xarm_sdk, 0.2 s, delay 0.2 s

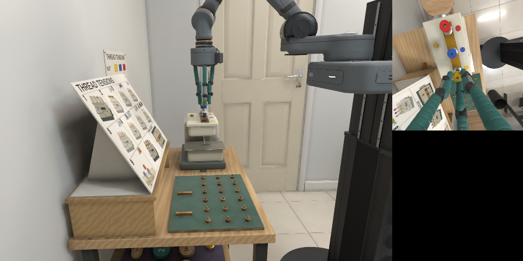R 509 -150 260, 0 -1 -100, -87 -49 0, 24. Base. Camera 561 832 413, -2 -96 -26, -100 2 -2
arm.set_servo_cartesian([509.3, -150.3, 260.4, 179.8, -0.5, -60.6])
arm.set_gripper_position(160)
base.move(0.0, 0.0, 0.0)

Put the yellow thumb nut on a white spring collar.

arm.set_servo_cartesian([509.9, -147.3, 255.4, 180.2, 0.1, -60.6])
arm.set_gripper_position(96)
